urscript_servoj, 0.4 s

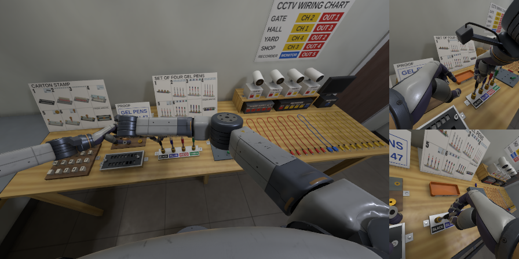R joints 72 -11 -89 70 39 -107 116, 540 121 137, 1 0 -100, 78 -63 1, 3, tips 14 37 124, 24 55 125, 6 55 125, -10 43 56, -22 41 51. L joints 93 71 -127 100 21 23 99, 533 249 175, 3 -73 -68, -92 24 -30, 10, tips 15 -29 124, 15 -64 125, 7 -44 74, -10 -40 66, -21 -39 60. Torso joints 728. Base. Head -7 49. Camera 128 -9 656, 66 -8 -75, -12 -99 0
servoj([1.2552, -0.1981, -1.5482, 1.2253, 0.6749, -1.8628, 2.0280]) # right
rq_move(247) # right
set_thumb([0.014, 0.037, 0.124]) # right
set_index([0.024, 0.055, 0.125]) # right
set_middle([0.006, 0.055, 0.125]) # right
set_ring([-0.010, 0.043, 0.056]) # right
set_little([-0.022, 0.041, 0.051]) # right
servoj([1.6309, 1.2398, -2.2148, 1.7395, 0.3722, 0.3983, 1.7311]) # left
rq_move(228) # left
set_thumb([0.015, -0.029, 0.124]) # left
set_index([0.015, -0.064, 0.125]) # left
set_middle([0.007, -0.044, 0.074]) # left
set_ring([-0.010, -0.040, 0.066]) # left
set_little([-0.021, -0.039, 0.060]) # left
set_torso([0.728])
set_base([0.000, 0.000, 0.0000])
set_head([-0.1196, 0.8491])

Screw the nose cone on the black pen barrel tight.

servoj([1.2561, -0.1970, -1.5471, 1.2263, 0.6754, -1.8631, 2.0270]) # right
rq_move(223) # right
set_thumb([0.014, 0.032, 0.124]) # right
set_index([0.024, 0.060, 0.125]) # right
set_middle([0.006, 0.060, 0.125]) # right
set_ring([-0.010, 0.043, 0.055]) # right
set_little([-0.021, 0.041, 0.052]) # right
set_middle([0.006, -0.044, 0.073]) # left
set_base([0.000, 0.000, -0.0003])
